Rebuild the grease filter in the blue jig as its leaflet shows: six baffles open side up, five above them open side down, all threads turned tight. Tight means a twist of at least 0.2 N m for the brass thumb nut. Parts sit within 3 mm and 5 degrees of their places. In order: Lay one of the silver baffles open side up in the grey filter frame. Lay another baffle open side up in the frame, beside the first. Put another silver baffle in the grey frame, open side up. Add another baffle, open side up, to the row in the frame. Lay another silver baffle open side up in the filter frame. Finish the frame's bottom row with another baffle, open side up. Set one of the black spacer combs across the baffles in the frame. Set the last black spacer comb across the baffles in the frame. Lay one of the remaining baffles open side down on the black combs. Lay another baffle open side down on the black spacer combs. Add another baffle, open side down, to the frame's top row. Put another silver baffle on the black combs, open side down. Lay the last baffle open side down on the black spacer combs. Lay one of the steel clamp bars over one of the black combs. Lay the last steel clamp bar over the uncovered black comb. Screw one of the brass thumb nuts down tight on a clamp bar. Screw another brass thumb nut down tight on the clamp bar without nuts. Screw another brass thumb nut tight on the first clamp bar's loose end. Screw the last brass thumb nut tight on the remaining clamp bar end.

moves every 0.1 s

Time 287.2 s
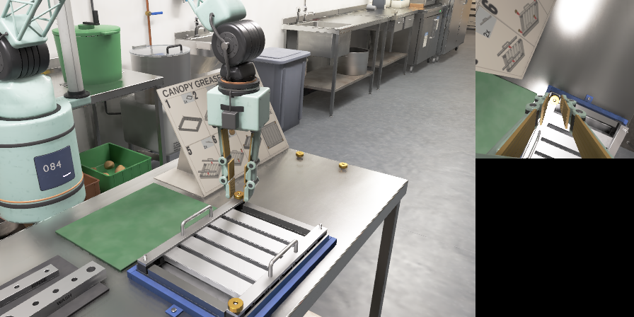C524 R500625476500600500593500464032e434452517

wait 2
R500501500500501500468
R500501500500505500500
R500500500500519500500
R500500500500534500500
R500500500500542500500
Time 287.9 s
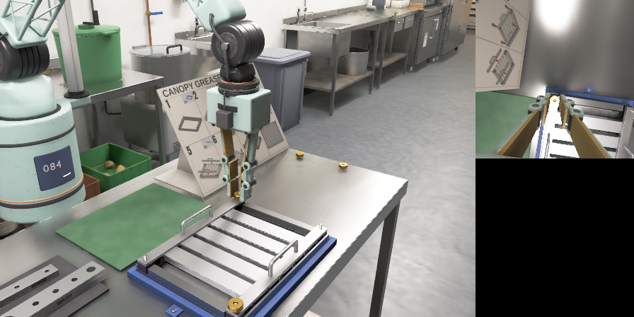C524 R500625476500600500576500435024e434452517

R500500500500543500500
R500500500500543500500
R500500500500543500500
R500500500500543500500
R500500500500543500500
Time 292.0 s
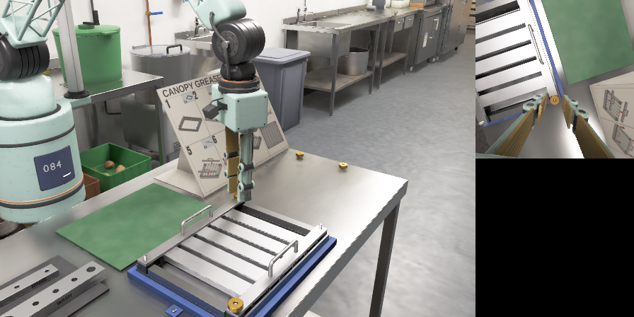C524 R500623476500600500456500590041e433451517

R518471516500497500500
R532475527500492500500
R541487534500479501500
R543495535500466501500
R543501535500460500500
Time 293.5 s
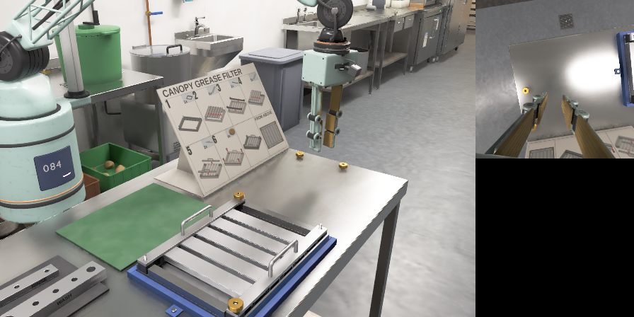C524 R560613524499600500423499436041e462469548

R541502534500459498500
R538512532500460499500
R533523527501463499500
R522532518501474498500
R511534508501487498500
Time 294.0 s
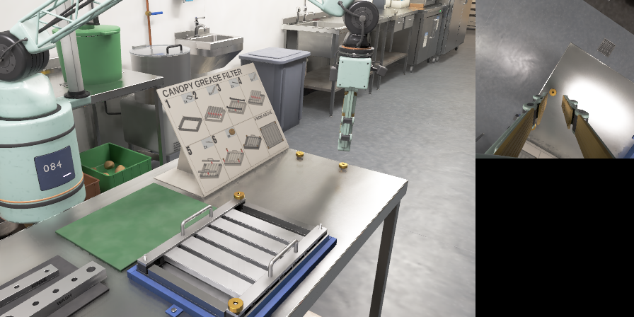C524 R577621539498600500479499402041e474485556

R503527502
R501520500
R499508499500500498500
hold
hold
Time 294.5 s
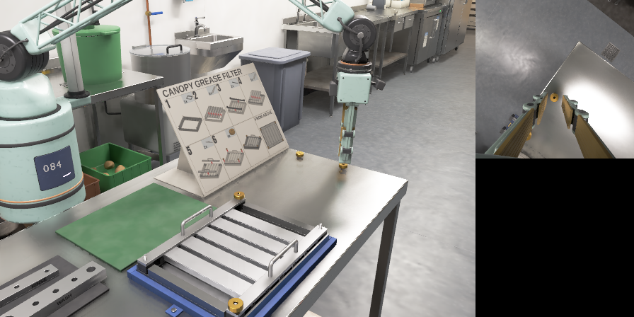C524 R578630540499600500483500401041e476489556

hold
hold
R500509501
R500517501
R500519500
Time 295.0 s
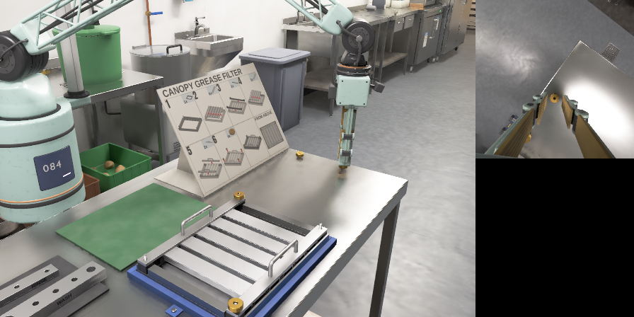C524 R578633540500600500483500401041e477490556

R499512500
R500504500
R500502500
hold
hold
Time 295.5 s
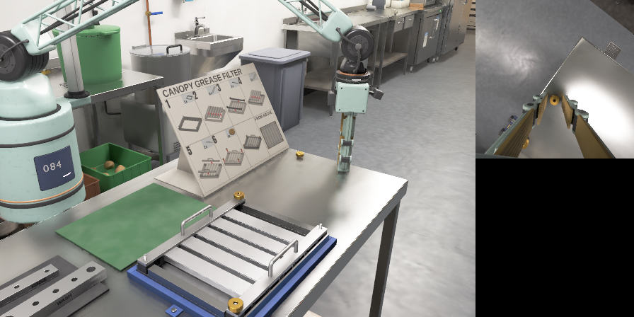C524 R578636540500600500483500401041e477492556

R500499500500500500476
hold
R500500500
hold
hold
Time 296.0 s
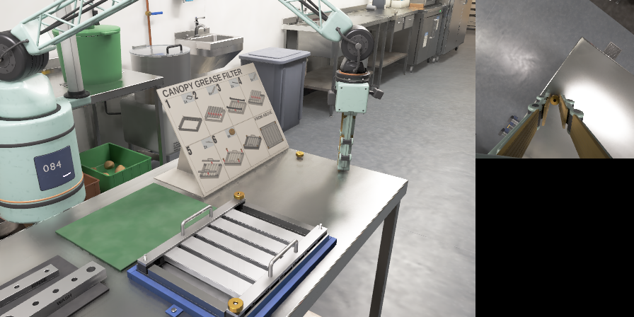C524 R578636540500600500483500401024e477492556

hold
R500500500
R500497500500500500490
R500491500
R500477500500495500500
R500462499500487500500
R497451493500475500500
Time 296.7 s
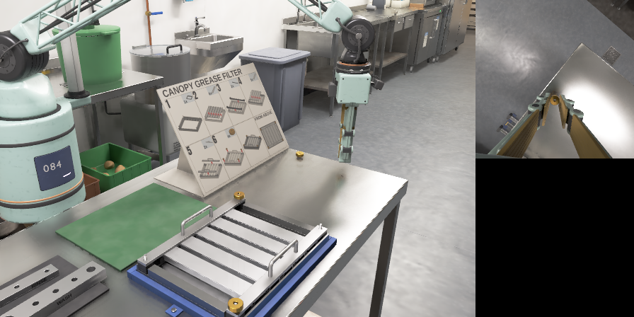C524 R578627540501600500492500400024e475487556

R494450484500466501500
R489466468501463501500
R484486455501464502500
R482500447501465501500
R481501447500466501500
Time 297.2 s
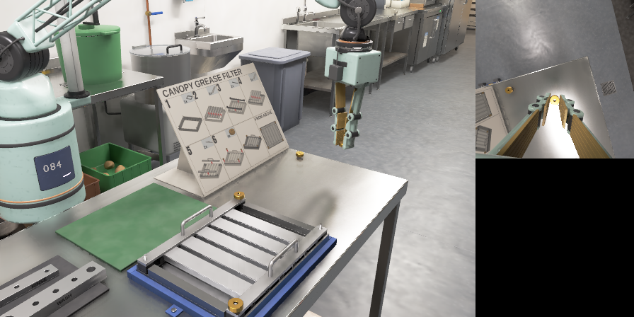C524 R572613522500600501553501415024e468478546

R481499447499465500500
R481500447499465500500
R481500447499465500500
R482501448499465500500
R482500448498465500500
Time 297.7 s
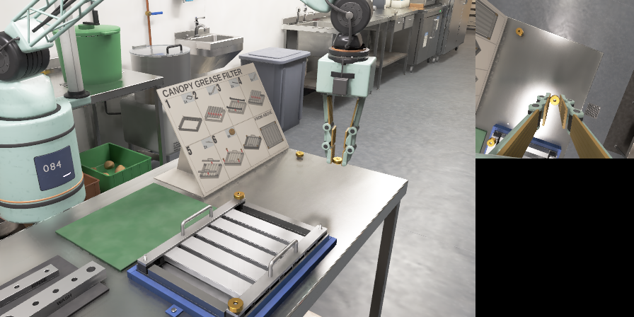C524 R562613495500600501593500463024e462476531

R481500448498465500500
R481500448499466500500
R482500448499466500500
R482500448499465501500
R482500448499465500500
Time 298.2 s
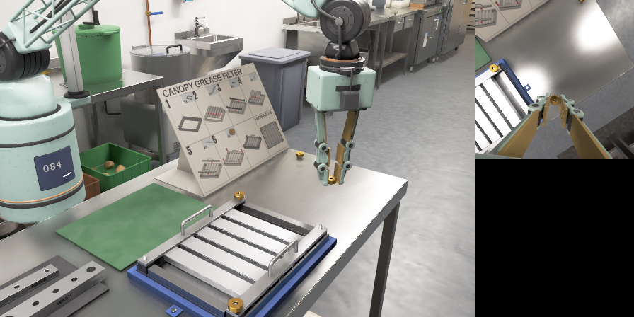C524 R552613468500600501597500526024e457478516

R481500448499465500500
R482501449499467500500
R485509458499474500500
R489518469499482500500
R494520482498490500500
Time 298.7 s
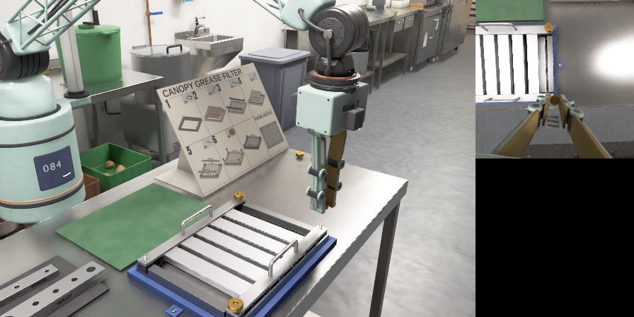C524 R544617445500600502571499570024e453484502

R497515493
R499508500
R500503501
hold
hold
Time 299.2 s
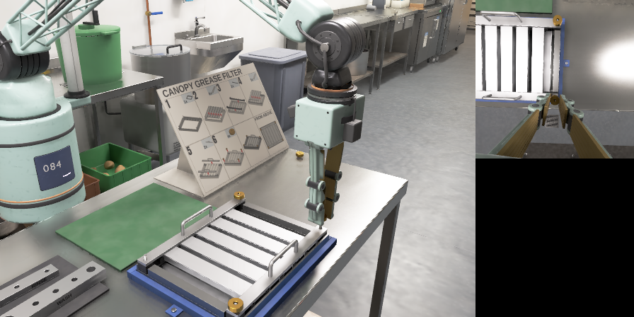C524 R543621443500600500569500573024e453485501

hold
R501503500
R501506499
R501508500
R500507500
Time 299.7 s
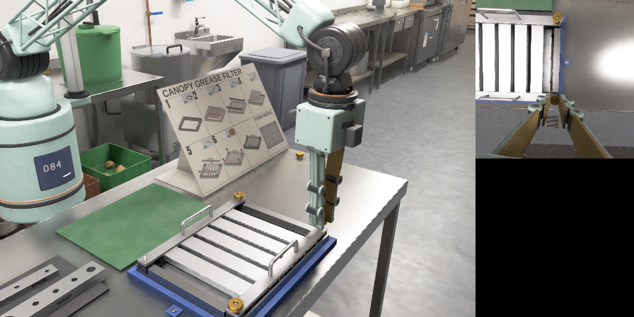C524 R543623443500600500569500572024e454487501

R500506500
R500505500
R500503500
hold
hold
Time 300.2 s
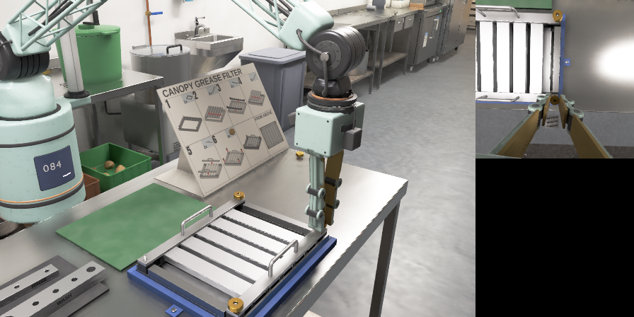C524 R543624443500600500569500572024e454487501

R500502500500508500500
R500502500500517500500
R500502500500528500500
R500502500500536500500
R500502500500541500500
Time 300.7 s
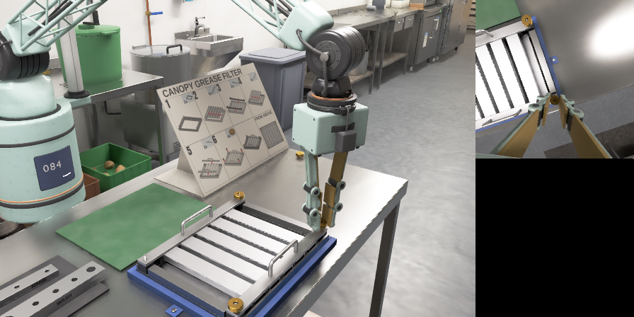C524 R543624443500600500593500536024e454487501

R500502500500542500500
R500502500500542500500
R500502500500542500500
R500502500500542500500
R500502500500541500500
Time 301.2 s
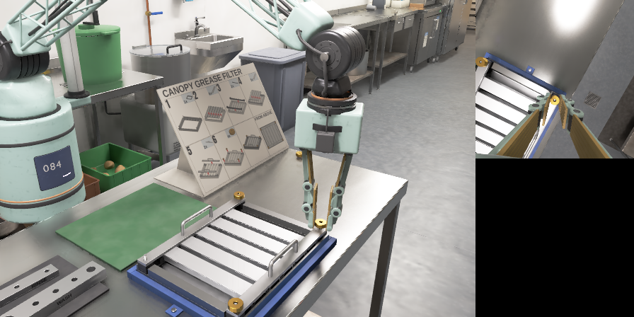C524 R543624443500600500593500462024e454487501

R500502500500541500500
R500502500500542500500
R500502500500542500500
R500502500500542500500
R500502500500542500500
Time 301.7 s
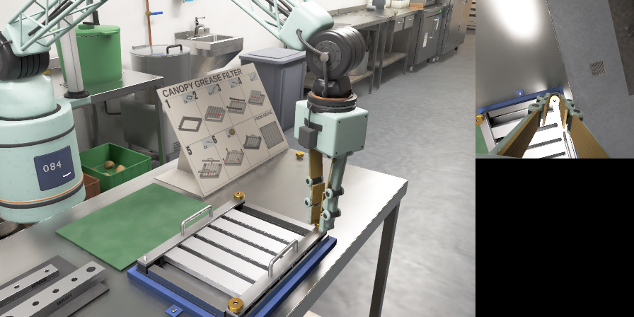C524 R543624443500600500542500409024e454487501

R500502500500542500500
R501502500500542500500
R501502500500542500500
R500502500500541499500
R500502500500541499500
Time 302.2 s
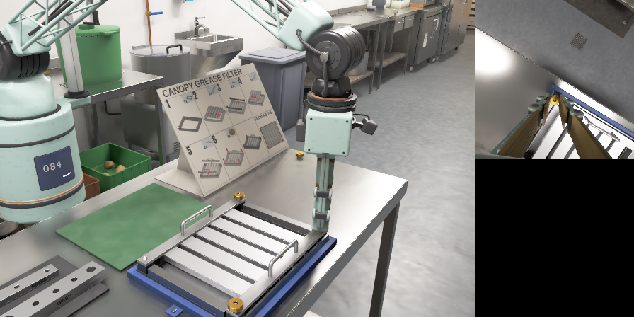C524 R543625443501600500469500405024e454487501

R500502500500542500500
R501502500501542501500
R501502500500542500500
R500502500500542499500
R500502500500541499500
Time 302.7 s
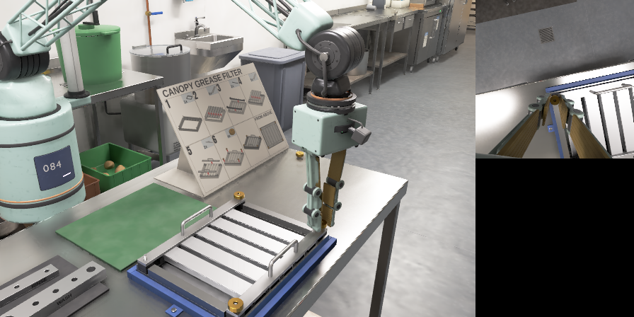C524 R543625443500600500412500453024e454487501

R500502500501541500500
R500502500500541500500
R500502500500542500500
R500502500500542500500
R500501500501541500500
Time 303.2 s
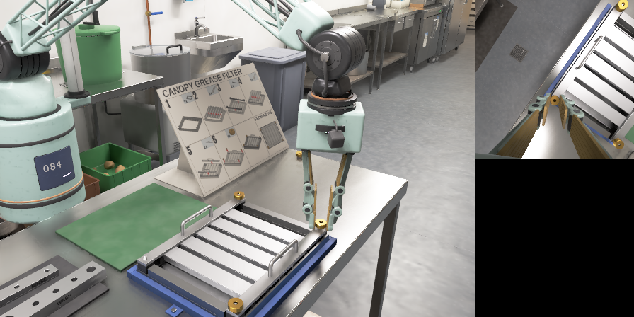C524 R543625443500600500403500525024e454487501

R500501500500541500500
R500501500500541500500
R500501500500541500500
R500501500500542500500
R500501500500542500500
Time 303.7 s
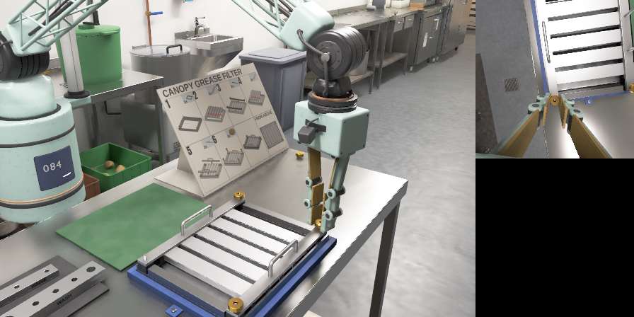C524 R543625443500600500447500585024e454488501

R500501500500541499500
R500501500500541499500
R500501500500541500500
R500501500500541500500
R500501500500541500500
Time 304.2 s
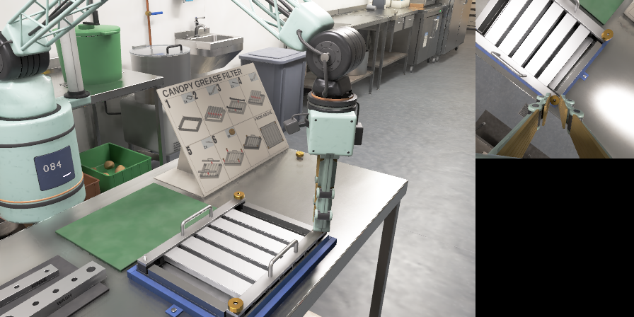C524 R543625443500600500519500598024e454487501

R500501500500530500500
R500501500500514500500
hold
hold
R500502500500499501510
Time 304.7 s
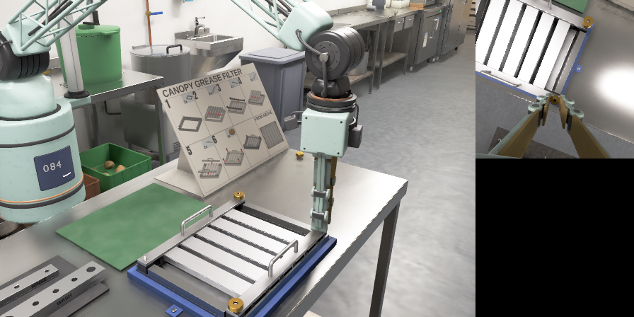C524 R543625443500600500539500592024e454487501

R500502500500495500508
R500502500500481500500
R500501500500466500500
R500500500500458500500
R500500500500456500500
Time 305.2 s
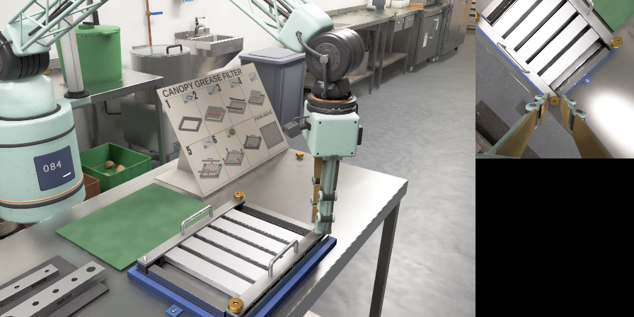C524 R543625443500600500490500600032e454488501

R500499500500457500500
R500499500500458500500
R500500500500458500500
R500500500500457500500
R500500500500457501500
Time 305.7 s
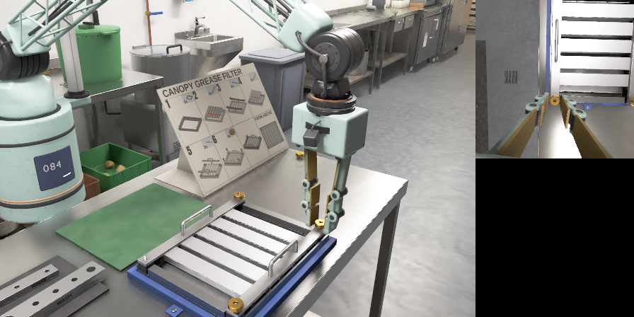C524 R543625443500600500423500563032e454487500

R500500500500458501500
R500501500500458500500
R500500500500457500500
R500500500500457500500
R501500500500458500500
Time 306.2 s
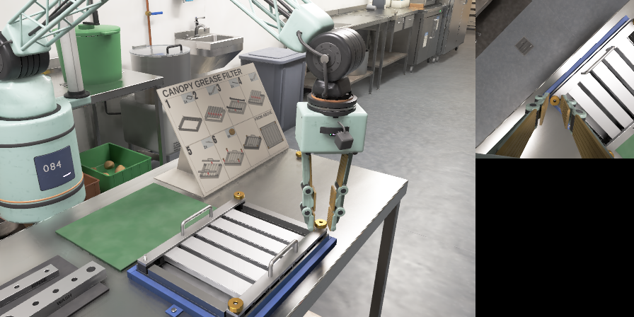C524 R543625443500600500400500491032e454488500

R500500500500458500500
R500500500500457500500
R500500500500457500500
R500500500500458500500
R500500500500458500500
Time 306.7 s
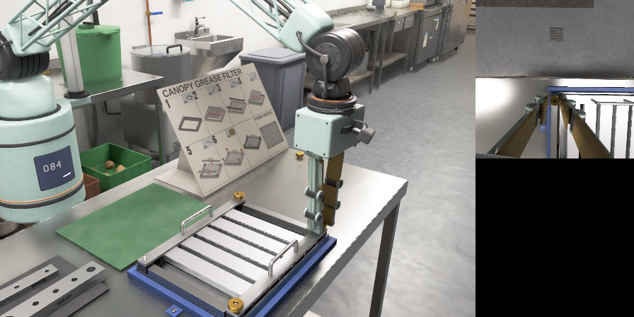C524 R543625443500600500435500424032e454488500

R500500500500458500500
R500500500500457500500
R500500500500457500500
R500500500500458500500
R500500500500458500500
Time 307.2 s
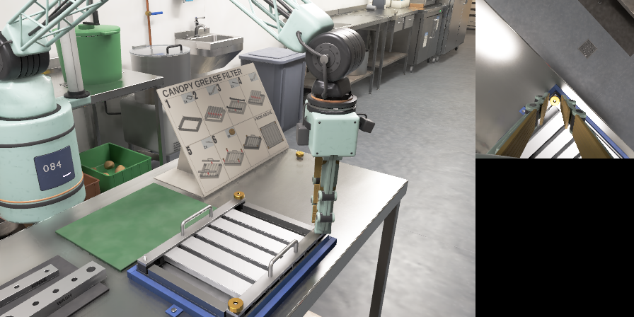C524 R543625443500600500508500400032e454488500

R500500500500457500500
R500500500500457500500
R500500500500458500500
R500500500500458500500
R500500500500458500500
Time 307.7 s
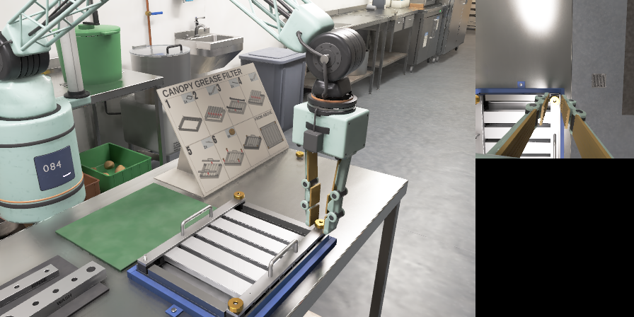C524 R543625443500600500576500435032e454488500

R500500500500457500500
R500500500500457500500
R500500500500458500500
R500500500500458500500
R500500500500457500500
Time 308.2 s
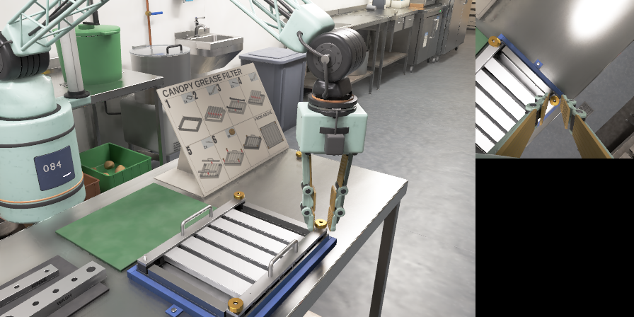C524 R543625443500600500600500507032e454488500

R500500500500457500500
R500500500500458500500
R500500500500463500500
R500500500500478499500
hold
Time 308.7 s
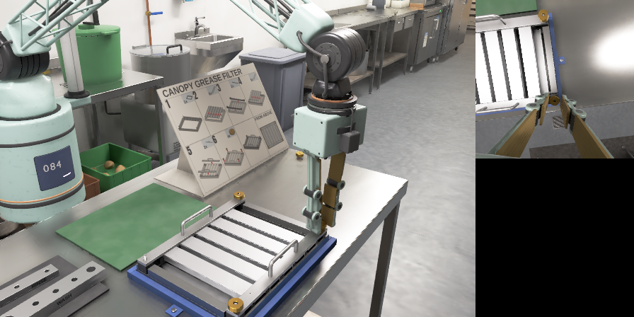C524 R543625443500600500579500561032e454488500

R500500500500500500500
hold
R500500500
R500500500500501500484
R500500500
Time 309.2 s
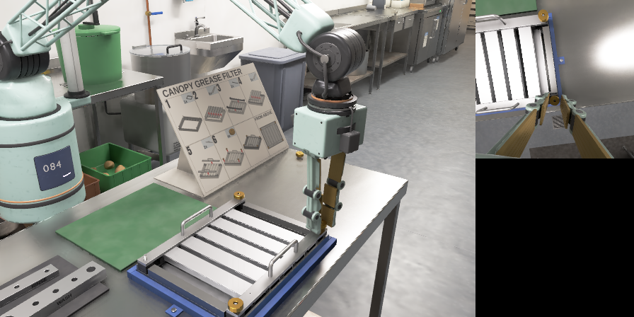C524 R543625443500600500580500560032e454488500

R500500500500507500500
R500500500500522500500
R500500500500536500500
R500500500500542500500
R500500500500543500500
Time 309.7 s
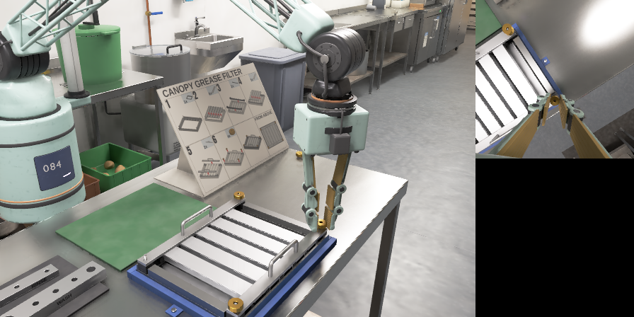C524 R543625443500600500599500512024e454488500

R500500500500543500500
R500500500500542500500
R500500500500542500500
R500500500500543500500
R500500500500543500500
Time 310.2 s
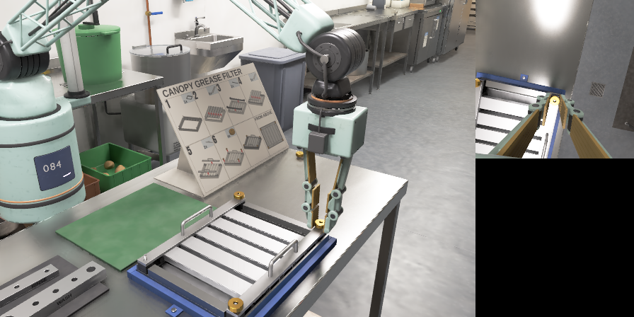C524 R543625443500600500579500439024e454488500

R500500500500542500500
R500500500500542500500
R500500500500543500500
R500500500500543500500
R500500500500542500500
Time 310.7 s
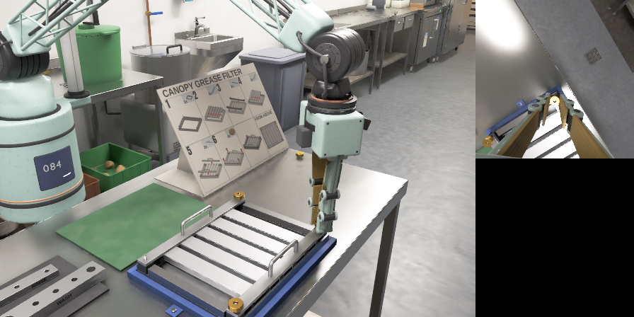C524 R543625443500600500513500401024e454488500

R500500500500542500500
R500500500500543500500
R500500500500543500500
R500500500500543500500
R500500500500542500500
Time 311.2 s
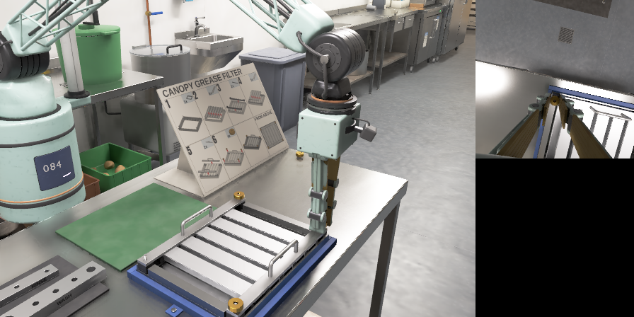C524 R543625443500600500440500420024e454488500

R500500500500542500500
R500499500500543500500
R500499500500543500500
R500499500500542500500
R500499500500542500500
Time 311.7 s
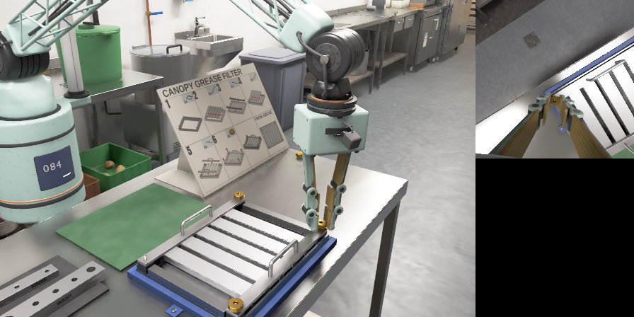C524 R543625443500600500401500485024e454488500

R500499500500543500500
R500499500500543500500
R500499500500543500500
R500499500500542500500
R500499500500542500500
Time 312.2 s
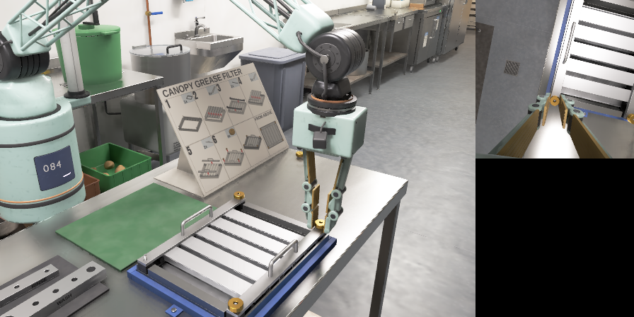C524 R543625443500600500419500559024e454488500

R500499500500542500500
R500499500500543500500
R500499500500543500500
R500499500500543500500
R500499500500543500500
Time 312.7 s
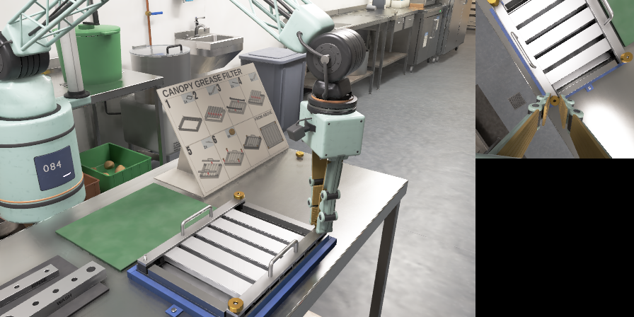C524 R543626443500600500477500597024e454488500

R500499500500542500500
R500499500500542500500
R500499500500535500500
R500499500500519500500
hold
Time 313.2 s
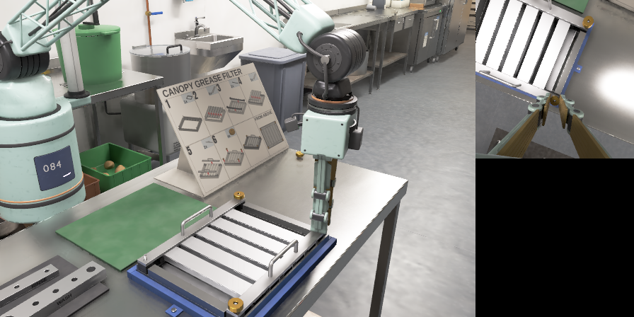C524 R543626443500600500539500592024e454488500

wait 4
R500498500
hold
hold
R500498500500499500510
R500498500500495500508
R500498500500481500500
R500499500500466500500
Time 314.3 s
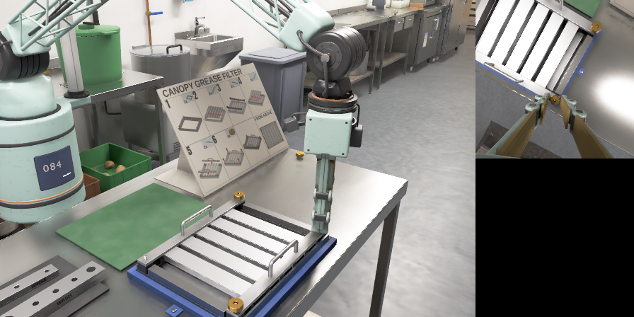C524 R543625443500600500521500598032e454488500

R500501500500458500500
R500501500500457500500
R500500500500457500500
R500500500500458500500
R500500500500458500500
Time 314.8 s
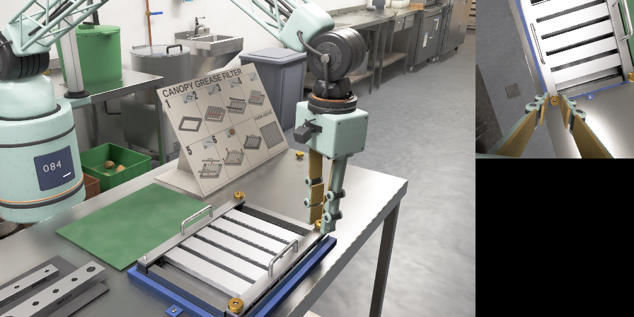C524 R543625443500600500446500584032e454488500

R500500500500457500500
R500500500500457500500
R500500500500458500500
R500500500500458500500
R500500500500457500500
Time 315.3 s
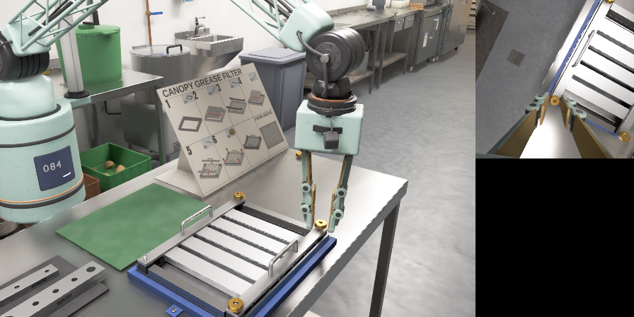C524 R543625443500600500402500522032e454488501

R500500500500457500500
R500500500500458500500
R500500500500458500500
R500500500500457500500
R500499500500457500500
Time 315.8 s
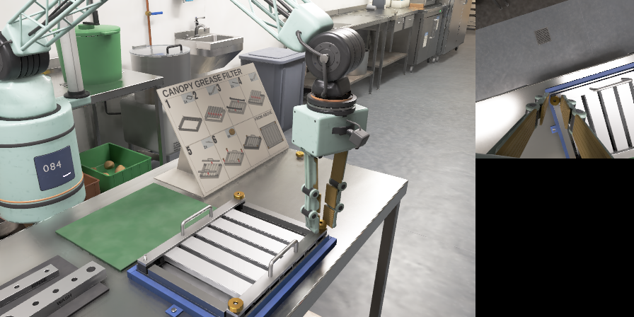C524 R543625443500600500415500447032e454488500

R500500500500458500500
R500500500500458500500
R500500500500458500500
R500500500500457500500
R500500500500457500500
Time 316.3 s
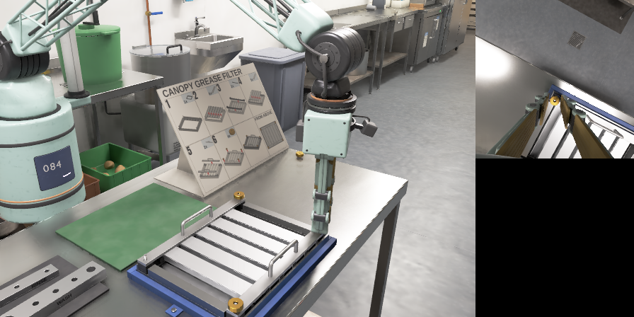C524 R543625443500600500477500403032e454488500

R500500500500457500500
R500500500500458500500
R500500500499458500500
R500500500499458500500
R500500500500458500500
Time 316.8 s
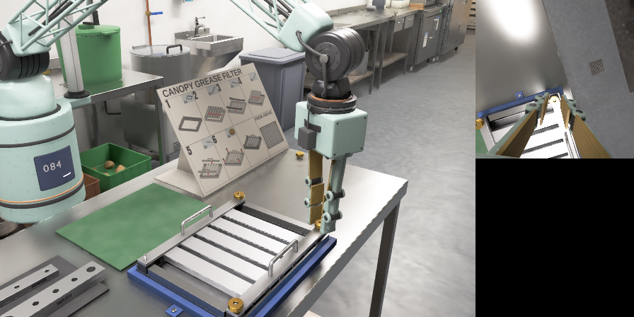C524 R543625443500600500552500414032e454488501

R500500500500458500500
R500500500500457500500
R500500501500457500500
R500500500500458500500
R500500500500458500500
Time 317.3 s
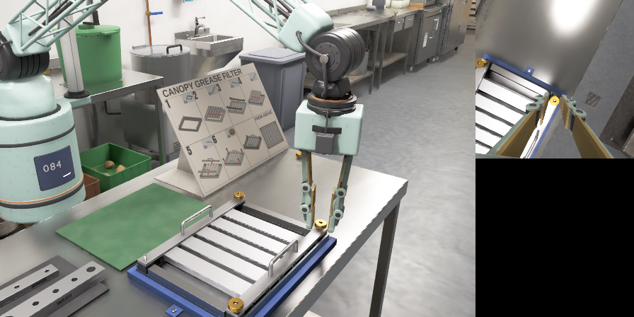C524 R543625443500600500597500475032e454488500

R500499500500457500500
R500500500500457500500
R500501500500458500500
R500500500500458500500
R500500500500462500500
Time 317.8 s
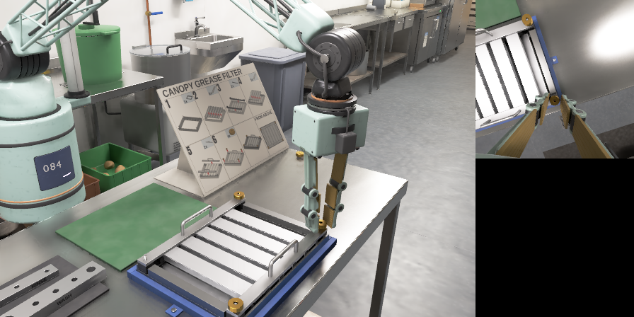C524 R543625443500600500586500550032e454488500

R500500500500478500500
hold
hold
hold
R500500500500500500500
R500500500500500500484
